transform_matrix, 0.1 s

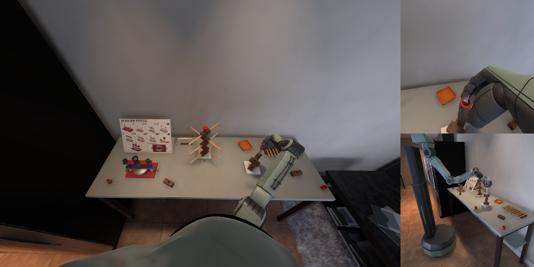R 766 -136 290, 15 39 -91, 96 -27 4, 21, tips 20 36 149, 31 76 150, 8 76 150, -14 52 67. Base. Head 23 46. Camera 104 31 968, 64 27 -72, 39 -92 0
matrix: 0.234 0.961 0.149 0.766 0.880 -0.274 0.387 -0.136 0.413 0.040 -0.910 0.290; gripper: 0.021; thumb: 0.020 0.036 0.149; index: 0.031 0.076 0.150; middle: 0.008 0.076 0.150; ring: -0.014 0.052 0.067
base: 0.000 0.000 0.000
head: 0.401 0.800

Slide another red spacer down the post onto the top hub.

matrix: 0.234 0.960 0.151 0.767 0.880 -0.276 0.387 -0.136 0.413 0.042 -0.910 0.241; gripper: 0.006; thumb: 0.020 0.042 0.147; index: 0.030 0.073 0.149; middle: 0.008 0.073 0.148
